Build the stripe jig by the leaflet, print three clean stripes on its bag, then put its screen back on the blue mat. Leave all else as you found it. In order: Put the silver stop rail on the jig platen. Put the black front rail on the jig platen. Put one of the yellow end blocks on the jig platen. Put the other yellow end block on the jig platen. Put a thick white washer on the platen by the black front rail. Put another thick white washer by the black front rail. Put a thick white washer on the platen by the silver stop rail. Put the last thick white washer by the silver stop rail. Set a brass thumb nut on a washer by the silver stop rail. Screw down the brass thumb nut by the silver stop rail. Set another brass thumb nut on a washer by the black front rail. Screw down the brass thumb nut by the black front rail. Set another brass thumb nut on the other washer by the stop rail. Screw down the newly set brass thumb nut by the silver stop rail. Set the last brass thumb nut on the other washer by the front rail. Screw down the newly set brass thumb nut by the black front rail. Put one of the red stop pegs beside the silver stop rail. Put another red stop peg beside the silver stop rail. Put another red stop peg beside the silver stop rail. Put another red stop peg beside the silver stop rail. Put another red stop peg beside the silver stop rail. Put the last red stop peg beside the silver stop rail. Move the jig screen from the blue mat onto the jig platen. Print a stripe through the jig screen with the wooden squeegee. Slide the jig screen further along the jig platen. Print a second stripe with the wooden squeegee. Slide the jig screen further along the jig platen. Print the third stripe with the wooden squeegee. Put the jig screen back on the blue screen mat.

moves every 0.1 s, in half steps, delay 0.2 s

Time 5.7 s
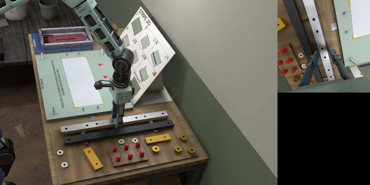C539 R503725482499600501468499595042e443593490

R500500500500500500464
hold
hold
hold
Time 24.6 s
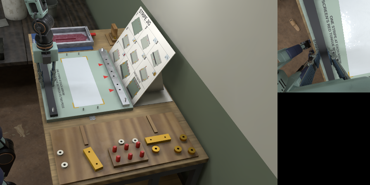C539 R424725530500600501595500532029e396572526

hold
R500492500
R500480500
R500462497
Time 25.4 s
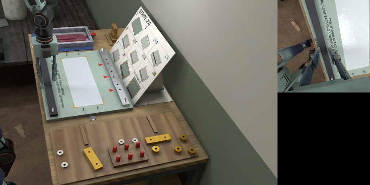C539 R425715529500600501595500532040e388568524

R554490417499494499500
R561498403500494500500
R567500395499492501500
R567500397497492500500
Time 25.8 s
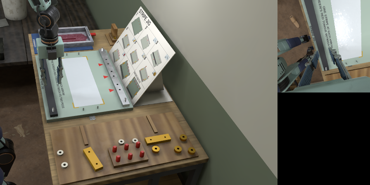C539 R435710514500600501593500536043e391564516

R567500395499492499500
R565500393499492499500
R568502393500492500500
R567502397500492500500
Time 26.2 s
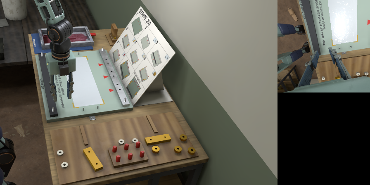C539 R449710491499600501591500541043e405565507

R565500396499494499500
R567500395499494499500e554528462
R565500396499492499500
R565500399499492499500
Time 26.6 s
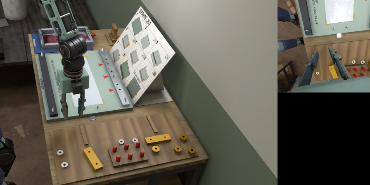C539 R464710468499600501589500546043e419569496

R565500399499494499500
R559508407499494499500
R548520425499494499500
R533532449499496499500
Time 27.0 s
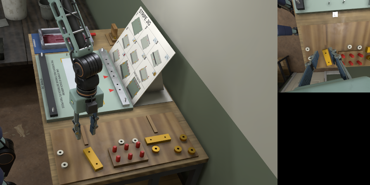C539 R478711446499600501586500551043e431577486

R519542470499498499500
R511544485
R504534496
R500520500
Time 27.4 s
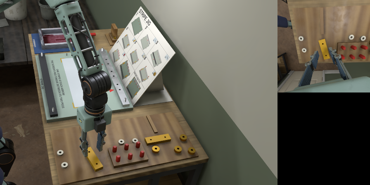C539 R485718436499600501584500554043e439586478

hold
hold
hold
hold
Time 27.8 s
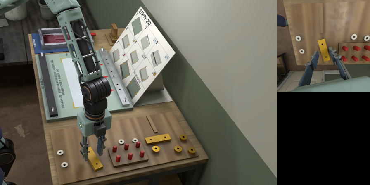C539 R485722435500600501584500554043e441589476

hold
R500502500
R503506500
R504510499501500499500
R501510499
R499510499
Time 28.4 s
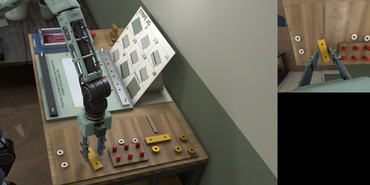C539 R485723436500600501584500554043e441589476

R500510500
R501510501
R500508500
R500508500
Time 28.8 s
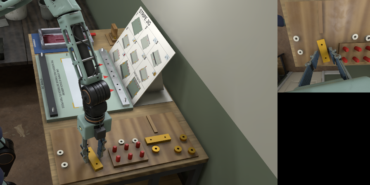C539 R485725435501600501584499554043e442590475

R500508500
R500508500
hold
R500502500
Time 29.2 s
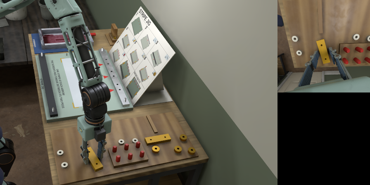C539 R485727435501600501584499554043e443591475

R500502500500500500460
R500502500500500500460
R500500500500500500460
R500500500500500500464
hold
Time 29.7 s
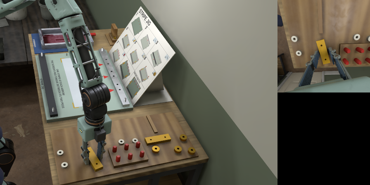C539 R486727435501600501584499554036e443592474

hold
hold
hold
R500488500
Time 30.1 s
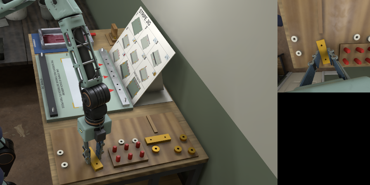C539 R486727435501600501584499554029e443592474

R499472501
R498450504500498500500
R498434510500494500500
R496438525499484501500e470462530
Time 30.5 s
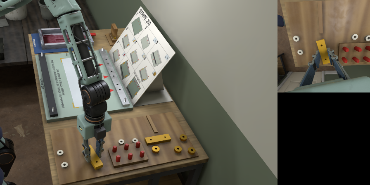C539 R485723436501600501584499554029e442590475

R493450546499472501500e468464534
R492468572500458500500e467466535
R487486590501446501500
R483496604501436501500
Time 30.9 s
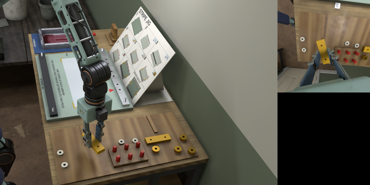C539 R484711443501600501575499567029e435581480

R482500615501432501500
R482500618500428500500
R484500614500430500500
R483500612501432501500
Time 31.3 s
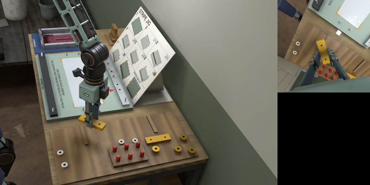C539 R480710466500600501535499594029e428575488

R484500605501438501500
R487508587501448501500
R489518566501460499500
R493532544501474499500
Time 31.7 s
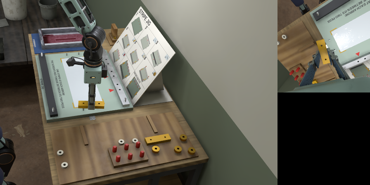C539 R477710490499600500485500599029e423572495

R496540525501484501500
R499536511
R500524503
R500510500
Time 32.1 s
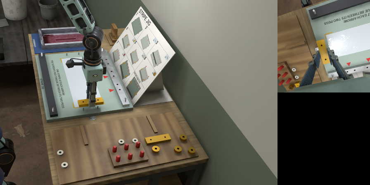C539 R475716498499600500468499595029e425575499

hold
hold
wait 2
R500502500499500499500
R500504500
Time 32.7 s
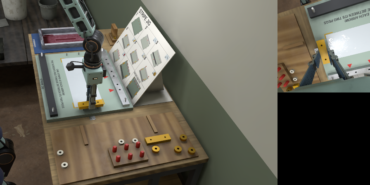C539 R475720499499600501468499595029e427577499

R499506499
R499508499
R500508500501500499500
hold
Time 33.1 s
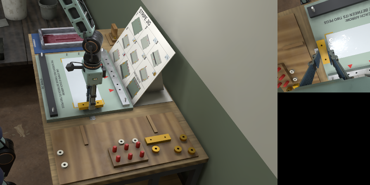C539 R475721498500600500468500595029e427577499

R500504500
R500504500
R500506500
R500508500
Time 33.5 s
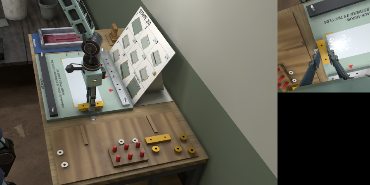C539 R475722498500600501468499595029e428578499

R500510500
R500512500
R500510500
R500506500
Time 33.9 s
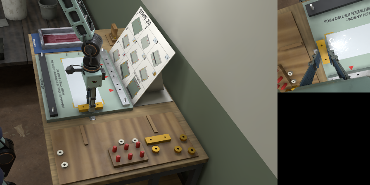C539 R475724499500600501468499595029e429579499

R500502500
R500502500
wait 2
R500502500500500500511
hold
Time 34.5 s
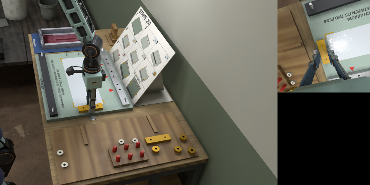C539 R475725499500600501468499595029e430580499

hold
hold
R500494500
R500482500
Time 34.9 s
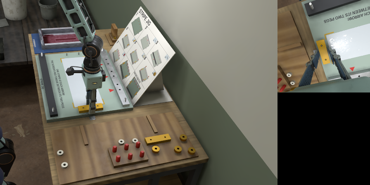C539 R475725499500600501468499595040e430580499

R501464499
R504446496
R516444491499500499500
R533456483500500497500e486486496
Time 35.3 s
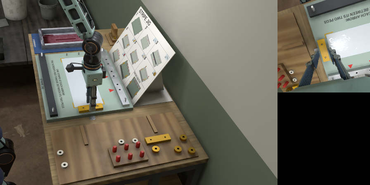C539 R475721498500600501468499595040e428578499

R557470473500500497503
R579486462502500496500
R592498455502500496500
R600500450503500495500
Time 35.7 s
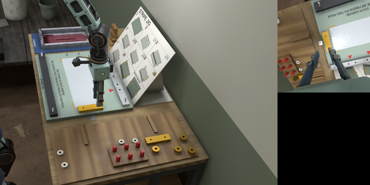C539 R485711494502600501468500595040e425574497

R606500448502500493500
R603500448502500493500
R606500448502500493500
R606500448502500493500
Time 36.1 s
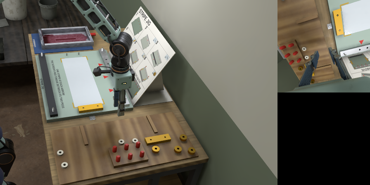C539 R507710483506600503468499595043e435583490

R605500449502500493500
R597500453503500492500
R586508458
R570520464502500493500
